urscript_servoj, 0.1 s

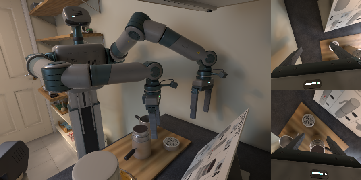R joints 89 -4 -90 70 -93 87 -151, 641 144 135, 4 4 -100, 70 -71 0, 100. L joints 115 -11 132 84 64 64 133, 682 385 156, 5 -12 -99, 19 -97 12, 128. Torso joints 791. Camera 1102 -225 509, -82 49 -31, 52 85 -5
servoj([1.5563, -0.0619, -1.5745, 1.2176, -1.6172, 1.5102, -2.6394]) # right
rq_move(55) # right
servoj([2.0081, -0.1874, 2.2967, 1.4583, 1.1213, 1.1206, 2.3254]) # left
rq_move(0) # left
set_torso([0.791])

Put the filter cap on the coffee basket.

servoj([1.4943, -0.1695, -1.6011, 1.0884, -1.6853, 1.4002, -2.7191]) # right
servoj([2.0088, -0.1874, 2.2969, 1.4594, 1.1212, 1.1210, 2.3246]) # left
